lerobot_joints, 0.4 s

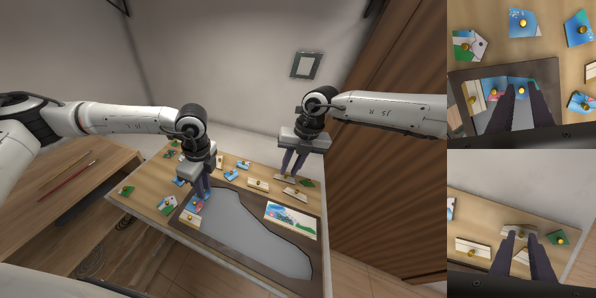R joints 103 22 -111 78 -74 77 -127, 535 -119 57, 0 0 -100, -1 -100 0, 24. L joints 91 41 -94 115 -91 86 -26, 401 150 42, 0 0 -100, 99 -17 0, 24. Torso joints 351. Base. Camera 151 20 467, 72 18 -67, 24 -97 0
{"right_j1.pos": 103.1, "right_j2.pos": 21.8, "right_j3.pos": -110.7, "right_j4.pos": 77.7, "right_j5.pos": -74.4, "right_j6.pos": 77.5, "right_j7.pos": -127.5, "right_grip.pos": 18, "left_j1.pos": 91.4, "left_j2.pos": 41.5, "left_j3.pos": -94.4, "left_j4.pos": 115.0, "left_j5.pos": -90.7, "left_j6.pos": 86.3, "left_j7.pos": -26.3, "left_grip.pos": 19, "t1.pos": 350.8, "forward.pos": 0.0, "left.pos": 0.0, "turn_left.pos": 0.0}

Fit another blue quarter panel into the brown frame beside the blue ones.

{"right_j1.pos": 103.1, "right_j2.pos": 21.7, "right_j3.pos": -110.7, "right_j4.pos": 77.6, "right_j5.pos": -74.4, "right_j6.pos": 77.5, "right_j7.pos": -127.6, "right_grip.pos": 18, "left_j1.pos": 93.4, "left_j2.pos": 41.9, "left_j3.pos": -92.6, "left_j4.pos": 112.5, "left_j5.pos": -88.0, "left_j6.pos": 88.6, "left_j7.pos": -29.2, "left_grip.pos": 19, "t1.pos": 350.8, "forward.pos": 0.0, "left.pos": 0.0, "turn_left.pos": 0.0}
